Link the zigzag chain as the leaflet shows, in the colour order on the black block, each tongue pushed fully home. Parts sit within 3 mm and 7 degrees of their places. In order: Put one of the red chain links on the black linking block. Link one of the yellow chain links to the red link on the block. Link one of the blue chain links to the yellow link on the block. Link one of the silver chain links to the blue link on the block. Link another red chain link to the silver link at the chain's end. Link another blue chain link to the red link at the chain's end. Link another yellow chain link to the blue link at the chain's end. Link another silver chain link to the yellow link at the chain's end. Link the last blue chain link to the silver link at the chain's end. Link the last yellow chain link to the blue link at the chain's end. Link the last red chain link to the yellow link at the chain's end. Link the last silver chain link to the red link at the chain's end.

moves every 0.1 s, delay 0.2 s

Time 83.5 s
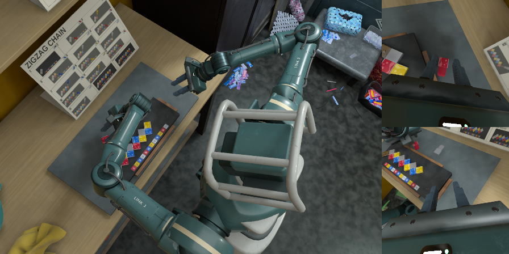C568 R499780398427567486480500598035e610723421 L436794356435571471460500591035e453734302

L492517497
L495515498500500500497
L498511499
L499507500
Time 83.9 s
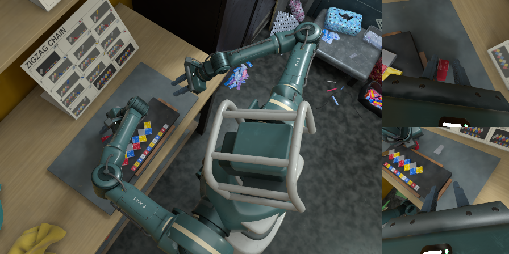C568 R499780398427567486480500598035e610723421 L433799355435571471460500591035e453737302

L501503500500500500497
L501501500
L500500500500500500497
hold
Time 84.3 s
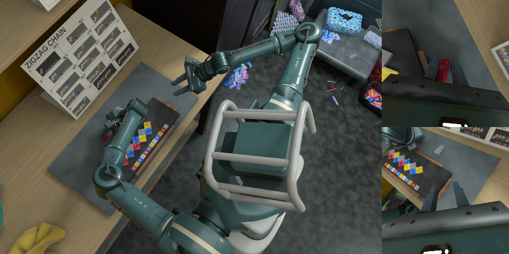C568 R499780398427567486480500598035e610723421 L433802355436571471459500591029e453739302

L500500500500500500497
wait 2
L500493500
L501487500501502499500
L504484500502510495500
